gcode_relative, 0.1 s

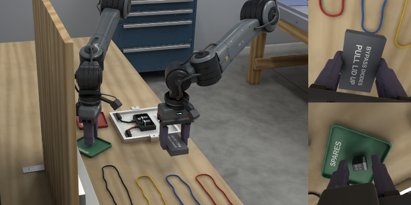R 384 -258 32, 0 0 -100, -100 -6 0, 40. L 455 16 93, 0 0 -100, 49 -87 0, 53. Base. Camera 1694 175 818, -89 -16 -43, -19 98 4

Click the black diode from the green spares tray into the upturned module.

T1 G91 G1 X0.0 Y0.0 Z0.0 A0.0 B0.0 C0.0 S0.0
T2 G91 G1 X0.0 Y0.0 Z0.0 A0.0 B0.0 C0.0 S43.2
